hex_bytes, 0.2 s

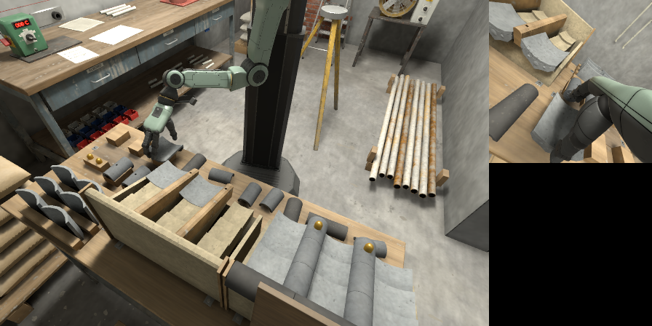R -302 709 767, -4 100 -8, -47 -9 -88, 115, tips 19 -13 147, 31 125 149, 8 126 150, -13 48 80. Base. Camera 788, 2 72 69, 100 -3 0

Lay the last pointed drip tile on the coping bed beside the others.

7FF7F5881800800800000800800800800800800800800800800800800800800800
